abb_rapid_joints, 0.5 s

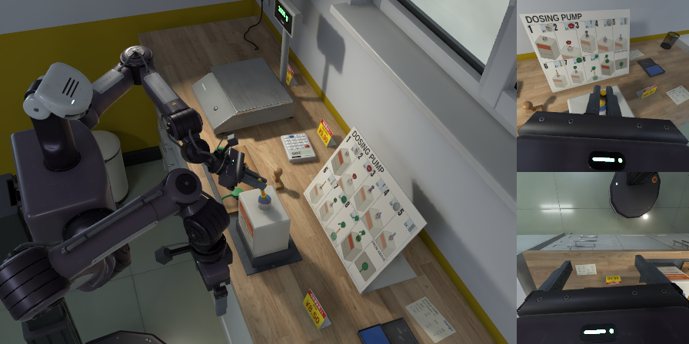R joints 31 143 -1 133 -80 58 122, 265 -356 1288, 0 0 -100, 0 100 0, 110. L joints 98 37 -96 122 -46 -43 -48, 536 -26 1179, 76 -41 -51, -47 -88 0, 9. Torso joints 831. Base. Camera 71 -966 2248, 31 64 -70, 91 -41 3
T_ROB_R: MoveAbsJ [31.4,143.0,-1.1,133.0,-80.3,57.9,121.9], vmax, fine, tool0;
T_ROB_R: g_MoveTo 110.0;
T_ROB_L: MoveAbsJ [98.1,36.6,-96.3,122.0,-45.6,-43.0,-47.7], vmax, fine, tool0;
T_ROB_L: g_MoveTo 8.8;
Set_torso [831.0];
Set_base [0.0,0.0,0.0];

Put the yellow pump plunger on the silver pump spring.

T_ROB_R: MoveAbsJ [31.5,143.0,-0.9,133.1,-80.3,58.0,122.0], vmax, fine, tool0;
T_ROB_L: MoveAbsJ [101.0,29.3,-91.6,111.7,-61.0,-27.7,-40.6], vmax, fine, tool0;
T_ROB_L: g_MoveTo 0.3;
Set_base [-0.2,0.1,0.0];
